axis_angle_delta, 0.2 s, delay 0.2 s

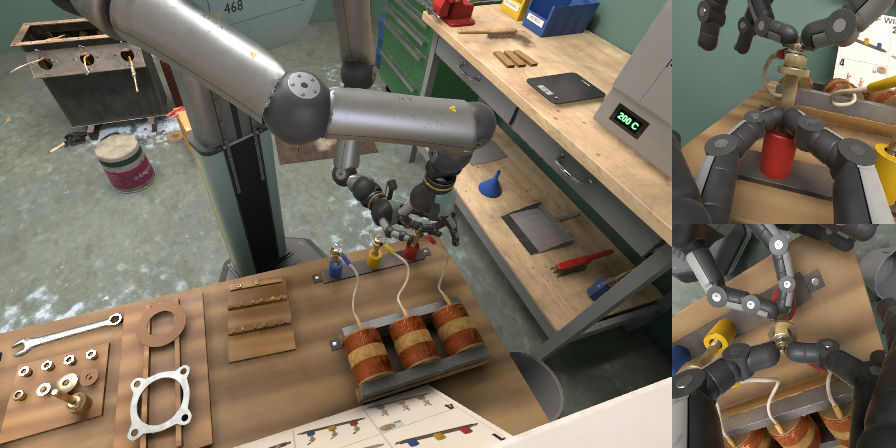R 482 138 119, -4 0 -100, 77 64 -3, 4, tips 0 -12 129, 23 78 145, 0 9 131, -23 81 143. L 462 145 63, 94 -28 19, -30 -95 10, 0, tips 0 7 144, 23 -93 137, 0 -6 148, -23 -93 137. Base. Camera 728 -372 762, -46 44 -77, 67 74 3

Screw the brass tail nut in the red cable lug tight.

right position: 0.0 0.1 0.1; rotation: 0.03 0.01 1.00 1.0; gripper: 0.6; thumb: 0.0 -0.1 0.0; index: 0.0 0.1 0.0; middle: 0.0 0.1 0.0; ring: 0.0 0.1 0.0
left position: 0.7 -0.4 0.1; rotation: -0.61 -0.27 -0.74 0.2; gripper: 0.0; thumb: 0.0 -0.4 -0.1; index: 0.0 0.1 0.0; middle: 0.0 1.3 -0.5; ring: 0.0 0.1 0.0
base: 0.0 0.0 0.0
